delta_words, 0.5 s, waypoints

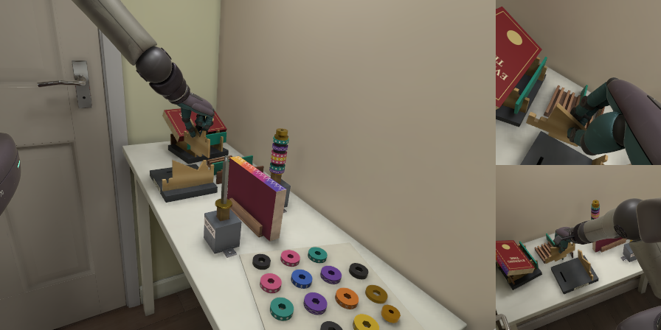R -123 278 833, -5 97 23, 83 -9 55, 1, tips 15 38 124, 24 53 126, 7 55 125, -10 43 55, -22 42 51. Camera 414, 3 40 91, 100 -8 0

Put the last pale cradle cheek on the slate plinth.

R left 19 down 4 near 12 tipnear 1 ccw 24 tipright 1 close 1t502514495i498491497m499494497r500500500l501500500
